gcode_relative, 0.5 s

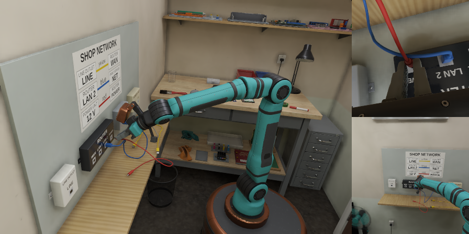R 735 267 146, 77 -1 -64, 1 100 0, 11. Camera 411 1151 713, 9 -89 -44, -99 -13 7

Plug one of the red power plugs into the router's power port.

G91 G1 X11.1 Y0.1 Z-0.4 A-0.1 B-0.5 C0.0 S0.1
